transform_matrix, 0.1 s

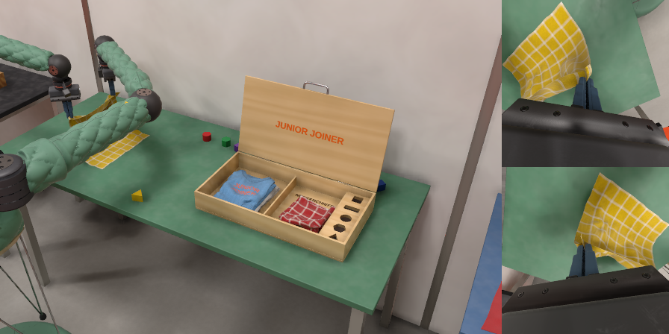R 875 161 193, -1 0 -100, -72 -70 0, 2. L 637 165 191, 0 0 -100, -70 71 0, 2. Base. Camera -533 -1412 1172, 70 43 -56, 52 -85 0
right matrix: 0.695 -0.719 -0.005 0.875 -0.719 -0.695 -0.001 0.161 -0.003 0.005 -1.000 0.193; gripper: 0.002
left matrix: -0.715 -0.699 -0.004 0.637 -0.699 0.715 0.000 0.165 0.003 0.003 -1.000 0.191; gripper: 0.002
base: 0.000 0.000 0.000

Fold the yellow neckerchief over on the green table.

right matrix: 0.696 -0.718 -0.003 0.876 -0.718 -0.696 0.002 0.187 -0.003 0.001 -1.000 0.176; gripper: 0.004
left matrix: -0.715 -0.699 -0.004 0.636 -0.699 0.715 0.002 0.191 0.001 0.004 -1.000 0.175; gripper: 0.004
base: 0.000 0.000 -0.001
